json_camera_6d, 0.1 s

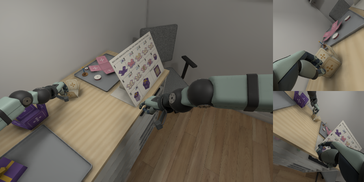R 59 98 543, 0 69 72, -62 -57 54, 0, tips 28 66 79, 24 93 102, 5 34 54, -8 31 49. L -408 8 749, -5 43 90, 8 90 -43, 3, tips 13 -29 105, 21 -45 105, 5 -44 106, -8 -36 47. Base. Camera 611, 0 -70 -72
{"right": {"position": [0.059, 0.098, 0.543], "rotation": [-0.785, 0.450, -0.426, -0.619, -0.568, 0.542], "gripper": 0.000, "thumb": [0.028, 0.066, 0.079], "index": [0.024, 0.093, 0.102], "middle": [0.005, 0.034, 0.054], "ring": [-0.008, 0.031, 0.049]}, "left": {"position": [-0.408, 0.008, 0.749], "rotation": [0.996, -0.050, 0.077, 0.078, 0.901, -0.426], "gripper": 0.003, "thumb": [0.013, -0.029, 0.105], "index": [0.021, -0.045, 0.105], "middle": [0.005, -0.044, 0.106], "ring": [-0.008, -0.036, 0.047]}, "base": [0.000, 0.000, 0.000]}

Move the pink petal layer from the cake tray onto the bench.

{"right": {"position": [0.059, 0.098, 0.543], "rotation": [-0.785, 0.450, -0.426, -0.619, -0.568, 0.542], "gripper": 0.000, "thumb": [0.027, 0.065, 0.079], "index": [0.024, 0.092, 0.102], "middle": [0.005, 0.033, 0.054], "ring": [-0.008, 0.032, 0.050]}, "left": {"position": [-0.408, 0.004, 0.742], "rotation": [0.996, -0.050, 0.077, 0.078, 0.901, -0.426], "gripper": 0.023, "thumb": [0.013, -0.019, 0.105], "index": [0.021, -0.058, 0.106], "middle": [0.005, -0.057, 0.106], "ring": [-0.008, -0.035, 0.052]}, "base": [0.000, 0.000, 0.000]}
